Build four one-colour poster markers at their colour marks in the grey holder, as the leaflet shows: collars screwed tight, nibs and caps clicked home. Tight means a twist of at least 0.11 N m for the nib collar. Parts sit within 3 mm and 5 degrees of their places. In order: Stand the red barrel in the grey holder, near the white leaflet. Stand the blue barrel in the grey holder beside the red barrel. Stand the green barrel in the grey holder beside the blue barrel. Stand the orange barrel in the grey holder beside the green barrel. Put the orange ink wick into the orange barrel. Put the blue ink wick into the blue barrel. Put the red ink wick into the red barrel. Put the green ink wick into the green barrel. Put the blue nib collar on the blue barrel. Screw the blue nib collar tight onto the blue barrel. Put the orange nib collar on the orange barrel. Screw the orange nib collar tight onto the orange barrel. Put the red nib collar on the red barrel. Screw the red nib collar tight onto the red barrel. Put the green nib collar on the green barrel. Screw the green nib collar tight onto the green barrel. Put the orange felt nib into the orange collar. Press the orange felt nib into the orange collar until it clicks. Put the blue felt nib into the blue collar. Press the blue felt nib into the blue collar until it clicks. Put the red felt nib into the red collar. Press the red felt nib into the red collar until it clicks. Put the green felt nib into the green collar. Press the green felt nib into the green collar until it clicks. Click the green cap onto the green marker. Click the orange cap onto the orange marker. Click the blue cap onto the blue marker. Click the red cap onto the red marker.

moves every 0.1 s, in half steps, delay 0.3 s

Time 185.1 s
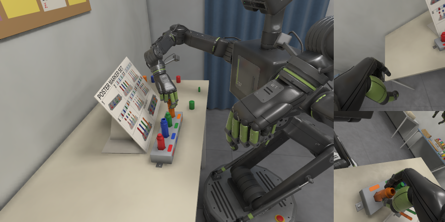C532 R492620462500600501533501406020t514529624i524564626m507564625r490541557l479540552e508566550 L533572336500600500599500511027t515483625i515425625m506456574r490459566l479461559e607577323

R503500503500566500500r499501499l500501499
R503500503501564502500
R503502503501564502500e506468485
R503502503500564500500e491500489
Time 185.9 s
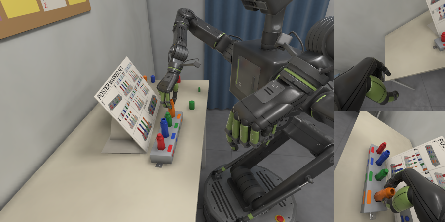C532 R493620462501600499433500426020t514529624i524564626m507565625r490542556l478542551e518548554 L533572336500600500599500511027t515483625i515425625m506456574r490459566l479461559e607577323

R500502500503602500500e473462387
R500500500503606500500
R501500502501608502500e486476384
R500500503500608500500
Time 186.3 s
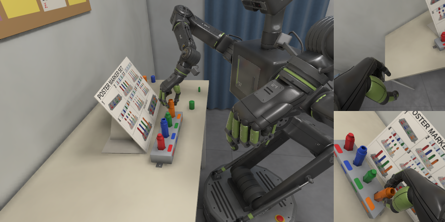C532 R493620462501600500401501483020t514529624i524564626m507565625r490542556l478542551e513543540 L533572336500600500599500511027t515483625i515425625m506456574r490459566l479461559e607577323

R500500503502608499500e491498408
R500500500502606499500
R500498500500602500500
R501498502500584500500
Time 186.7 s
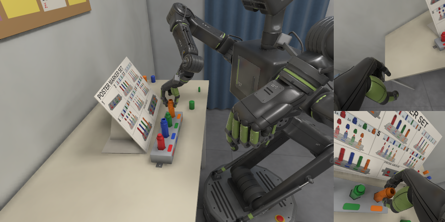C532 R493620462501600499420501561020t514529624i524564626m507565625r490542556l478542551e509538517 L533572335500600500599500511027t515483625i515425625m506456574r490459566l479461559e607577323

R501498502500556500500t502511497i499493498m499495498r500501500
R501498502500526500500t501503499i500498499m500498499r500501500
R501498502500504500500t500499500i500501500m500501500r500499500
Rt500497500i500504500m501504500r500499500
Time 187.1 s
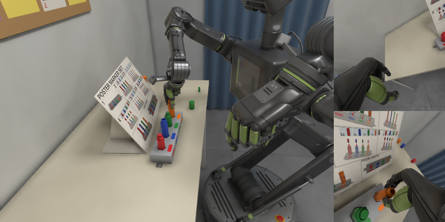C532 R492620461501600499481501598021t514529624i524564626m506565625r490542556l478542551e507541504 L533572336500600500599500511027t515483625i515425625m506456574r490459566l479461559e607577323

R501498502500494500500t500495500i500506500m500505500
R500498503500474500500i499506500m500506500r500499502l500499501
R500500503500450500500t501497500i500503500m500502500r500499506l501498505e509486514
R501500504500424500500r500499505l500498504
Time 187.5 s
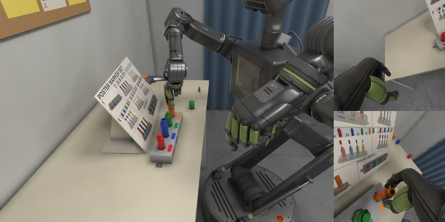C532 R493620461501600499482501598026t514526624i524567626m507567625r490542556l478542551e506541503 L533572336500600500599500511027t515483625i515425625m506456574r490459566l479461559e607577323

R503498503500404500500t501500500m500499500l501498506
R503498503500396500500r500500505
R501500504500394500500l501500504e509496579
R501500504500394500500l500500502
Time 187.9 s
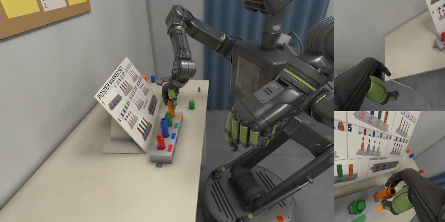C532 R493620461501600500433501574033t515523624i524571626m507570625r490540561l478540556e508539510 L533572335500600500599500511027t515483625i515425625m506456574r490459566l479461559e607577323

R503498503500394500500l500500501e513518606
R501500502499394498500r500500501
R500500503499396498500e524540613
R498500504499406498500
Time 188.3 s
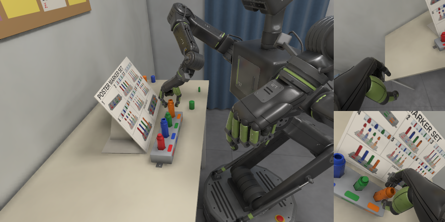C532 R493621462501600501401501513033t515523624i524571626m507570625r490540565l478539559e510539524 L533572336500600500599500511027t515483625i515425625m506456574r490459566l479461559e607577323

R498498504497418500500e528522568
R500498503499424498500
R498498501499430498500
R497498503497434500500
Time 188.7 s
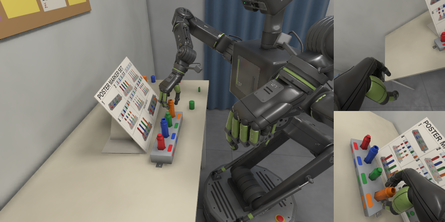C532 R493621462501600501419501442033t515523624i524571626m507570625r490540566l478539559e514546547 L533572336500600500599500511027t515483625i515425625m506456574r490459566l479461559e607577323

R497498503498434501500e494550524
R497498503500434500500
R498500504500432500500
R498498501498428501500
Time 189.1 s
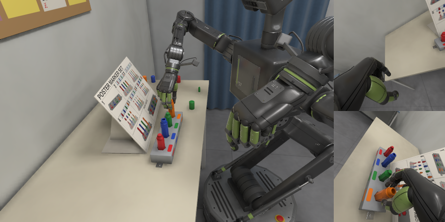C532 R492620462500600500459500409033t515523624i524571626m507570625r490540566l478539559e518551555 L533572335500600500599500511027t515483625i515425625m506456574r490459566l479461559e608577323

R500500500500418500500
R500500500500408500500e459534454
R498500501499398498500
R498498501499394498500e454520423
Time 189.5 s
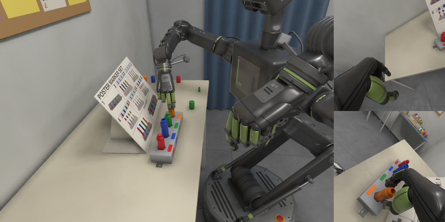C532 R492620462499600500510500401033t515523624i524571626m507570625r490540566l478539559e513562556 L533572336500600500599500511027t515483625i515425625m506456574r490459566l479461559e607577323

R500500500500394500500
R500498500501394502500e464508410
R501500502501392502500
R500498503501394502500t500503500i500496500m500497500e479498413
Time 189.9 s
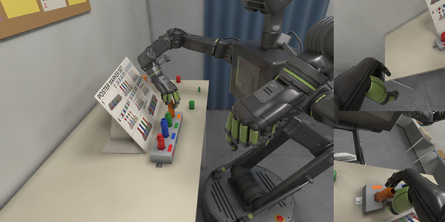C532 R492621462500600499577499436033t515523624i524571626m507570625r490540566l478539559e504569544 L533572336500600500599500511027t515483625i515425625m506456574r490459566l479461559e607577323

R498498501501412502500t500505500i500494500m500495500
R498498501503434503500
R500500503501462502500t500504500i500494500m500495500
Rt500499500i500494500m500495500
